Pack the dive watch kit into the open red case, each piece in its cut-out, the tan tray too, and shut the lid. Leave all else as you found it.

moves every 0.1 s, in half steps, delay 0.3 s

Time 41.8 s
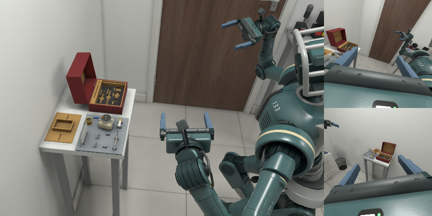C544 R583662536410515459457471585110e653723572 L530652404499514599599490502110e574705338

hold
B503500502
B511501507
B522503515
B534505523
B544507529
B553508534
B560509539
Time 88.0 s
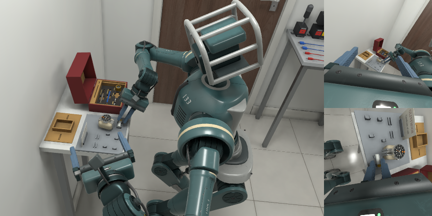C544 R477732468457585470411455503017e495703557 L473652374462514591591490539110e538705330

hold
R497502500500500500497
hold
R500502500500500500497
hold
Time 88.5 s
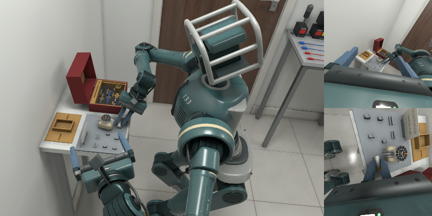C544 R477733467457585469410455503016e496704557 L473652375462514591591490539110e538705330

R500500500500500500497
hold
R500500500
hold
hold
R503482506501500499500
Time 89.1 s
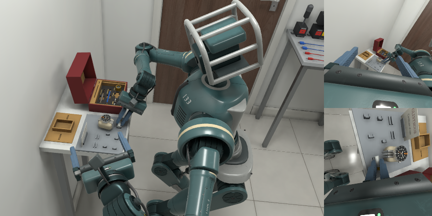C544 R476734467457585469411455503011e496704557 L473652375462514591591490539110e538705330

R509462514500500494500
R519438532500500489500
R529428550498500482500
R538436570500500477500
R540456583500500475500
R517478594500500475500
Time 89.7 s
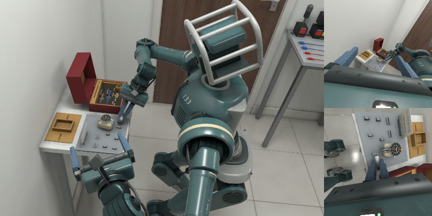C544 R480722473463588469407462503011e497697562 L473652374462514591591490539110e538705330

R489494598500500475500
R459510591500500475500
R441520582500500475500
R435538573501500476500
R443552565501500479500
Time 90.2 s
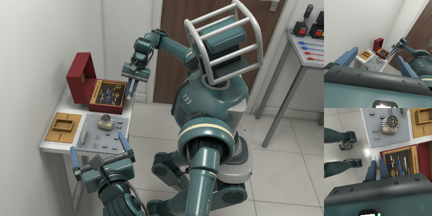C544 R481717497484593468401484503011e513696579 L473652375462514591591490539110e538705330

R458552546501500484500
R475542529500502492500
R488530513
R494518506
R499508501
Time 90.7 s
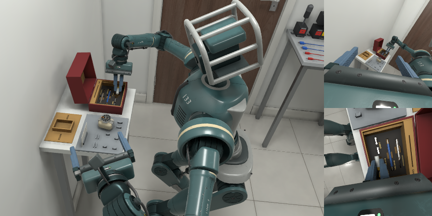C544 R469728511500595468400501503011e517700581 L473652375462514591591490539110e538705330

hold
hold
hold
hold
R501506499
R503510497501500499500
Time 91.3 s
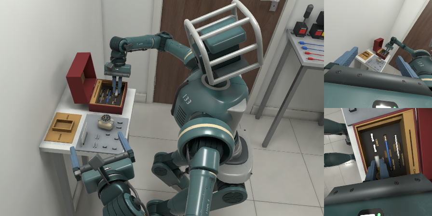C544 R468731512500595468400501503011e518701582 L473652375462514591591490539110e538705330

R501514499
R500512500500500500507
hold
hold
hold
hold
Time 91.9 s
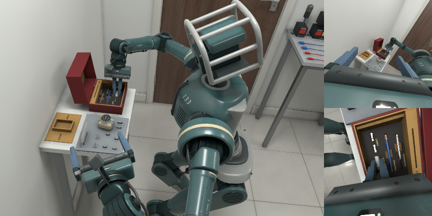C544 R468733511500595468400501503015e518702582 L473652375462514591591490539110e538705330

hold
hold
R499476496500502500500
R498452487500506500540
R491440461499522501540
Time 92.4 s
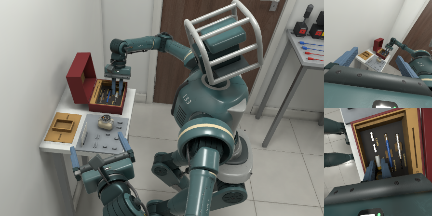C544 R469733511500595468400501503018e518702582 L473652375462514591591490539110e538705330

R482446432499538501540
R474462411497550503540
R474476403497556503500
R474488400496558504500
R471492400496558504500
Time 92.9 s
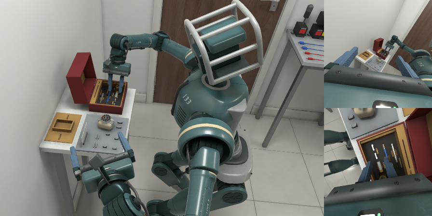C544 R466723504495595468402500518040e512698577 L473652375462514591591490539110e538705330

R467496404496560504500
R460498412496560504500
R445500427496558504500
R428500442496558504500
R413504458496560504500
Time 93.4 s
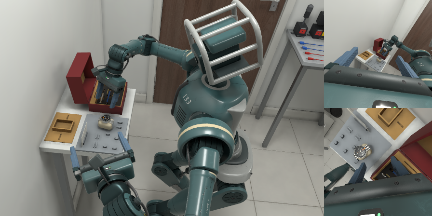C544 R458719476474593475427498569071e492694554 L473652375462514591591490539110e538705330

R403510471496560504500
R402522478496558504500
R408532480496556504500
R428532486497544503500
R449528492499532504500
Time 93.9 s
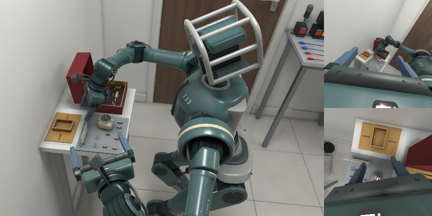C544 R439720464462592489467498594071e485692538 L473652375462514591591490540110e538705330

R470522496499518501500
R487518499499508501500
hold
R499504501
R499500501500500500500
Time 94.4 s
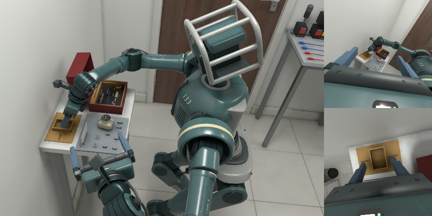C544 R423727460458591502502499600071e483693523 L473652375462514591591490540110e538705330

hold
hold
R492516500500502500494
R486530500
R487536502500500500496
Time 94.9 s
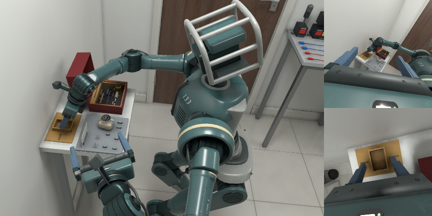C544 R423728460458591502503500600071e483693523 L473652375462514591591490539110e538705330

R493530502500500500500
R496524501
R497516500
hold
hold
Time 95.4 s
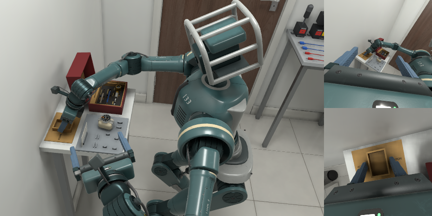C544 R420736460458591502504500600064e483696522 L473652375462514591591490539110e538705330

R500500500500500500494
hold
R500500500500500500494
hold
R500500500500500500494
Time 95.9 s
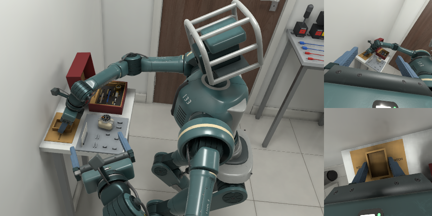C544 R420737460458591502504499600058e484697522 L473652375462514591591490539110e538705330

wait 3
R506476500
R516448498
R530420498
R547410498
R572422497
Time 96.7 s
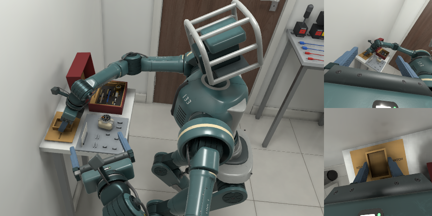C544 R421732460458591502504500600053e483694523 L473652375462514591591490539110e538705330

R596448498
R609474499e504468537 Le500502500
R612490508e508446544
R604500533e515442565
R590502562e521466579
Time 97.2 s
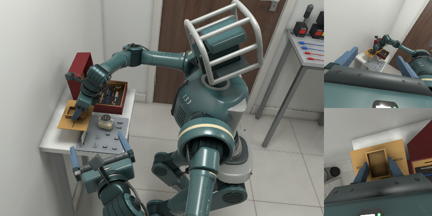C544 R438716460457590502504500600053e483688527 L473652375462514592591490539110e538705330

R561502589
R533504607
R515504614
R506506617
R504512615501500499500
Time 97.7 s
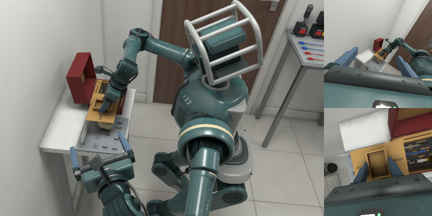C544 R460715477457590502504500600053e490679550 L473652374462514592591490539110e538705329

R503520606
R503530581
R501534551
R500530523
R500520508
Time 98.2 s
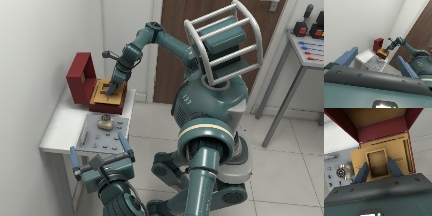C544 R462719504458591502503500600053e506685574 L473652375462514591591490539110e538705329

R499510501
hold
hold
R501498499
hold
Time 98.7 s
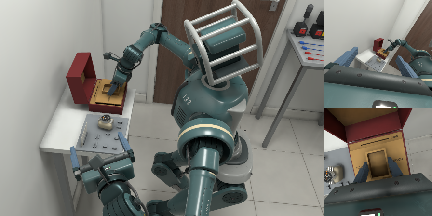C544 R462724507458591502504499600053e509687576 L473652375462514591591490539110e538705329

hold
hold
R497504500
R496508501
R497510500
R500508500
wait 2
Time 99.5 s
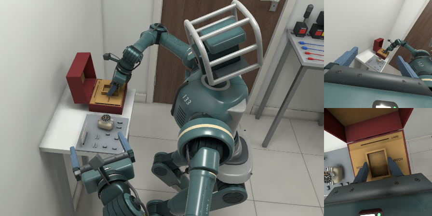C544 R461725507458591502504499600053e509688576 L473652375462514591591490539110e538705329

hold
R500506500
R500510500499500499510
R500510500500500500509
R500502500500500500500
R500500500
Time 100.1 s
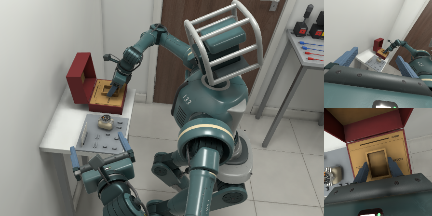C544 R461726507458591502504500600058e509689577 L473652375462514591591490539110e538705329

hold
hold
hold
R500484497500500500538
R498466490e489480492
R491460461500500506500e468474469
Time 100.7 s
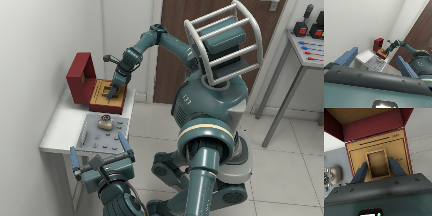C544 R461727507458591502504500600062e510689577 L473652375462514591591490539110e538705329

R485466430500500511500e447476443
R481476404500500514500e434482422
R480482394500500514500
R480490389502500516500
R478496387502500516500
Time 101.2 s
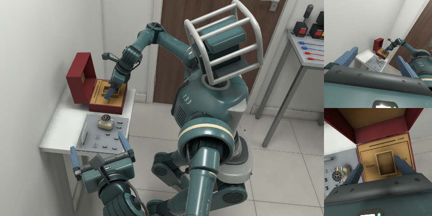C544 R459719497454589502504500600100e500684566 L473652375462514591591490539110e538705330

R478498387500500517500
R477498389499498516500
R478498390499498516500
R480500394499500516500
R484502415500500514500
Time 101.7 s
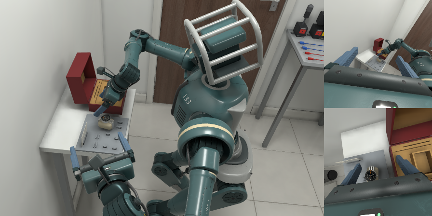C544 R453717468442581503504499600100e486681539 L473652375462514591591490539110e538705330

R488504441
R492508468500500506500
R497512486
hold
hold
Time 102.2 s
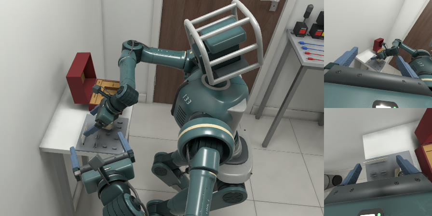C544 R449717447434575503504499600100e483681521 L473652374462514591591490539110e538705330

R500500500
hold
hold
R487516502500500497497
R476530502500500494500
R475534503499500496497
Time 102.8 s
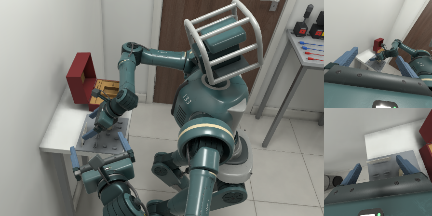C544 R449719445433574503504499600100e483681519 L473652375462514591591490539110e538705330

R482530502
R490524502500500500497
R496516501
hold
hold
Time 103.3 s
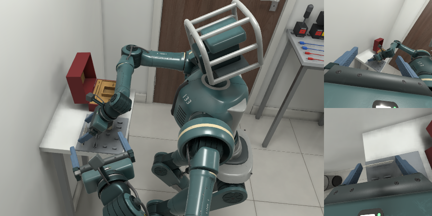C544 R444727446435576503504500600092e483686520 L473652375462514591591490539110e538705330

R500500500500500500497
hold
R500500500500500500497
hold
R500500500500500500497
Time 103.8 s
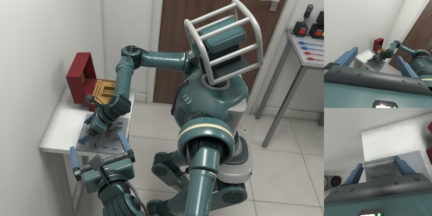C544 R444727446435576503504499600089e483686520 L473652375462514591591490539110e538705330

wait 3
R500482503
R500462511
R501446537
R500442566500500497500
R502448590e514468589
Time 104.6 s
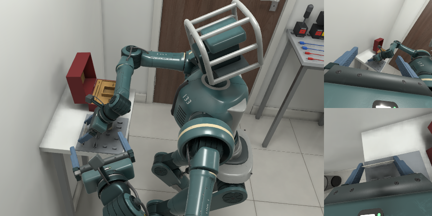C544 R444725446435576503504500600085e483684521 L473652374462514591591490539110e538705330

R502460605500500497500
R501478612500500497500
R501492615501500496500
R502502616501500496500
R501502615
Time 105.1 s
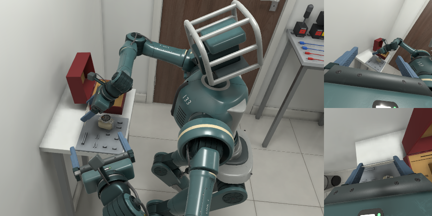C544 R444713464436577503504500600085e486679537 L473653374462514592591490539110e538705329

R501504615500500497500
R501506609500500497500
R500510586
R501514559
R501516531
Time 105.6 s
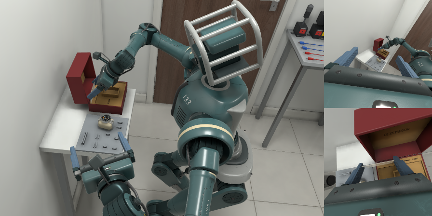C544 R445713497438579502503500600085e502682569 L473652375462514592591490539110e538705329

R499514513501502499500
R499510501
hold
hold
hold
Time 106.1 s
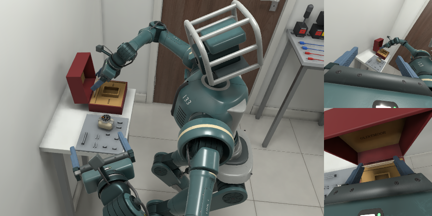C544 R445716508439579503503499600085e508684575 L473652375462514591591490539110e538705329

hold
R500504500
R500510503499500501500
R500512503e506500506
R500510500
hold
R500504500
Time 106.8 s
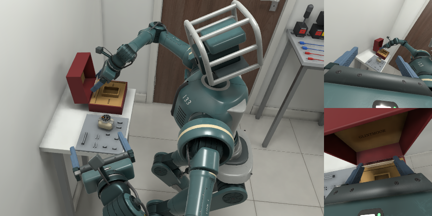C544 R445718508439579503504500600085e508685575 L473652375462514591591490539110e538705329

hold
hold
R500508500
R500518500
R500520500
R500518500
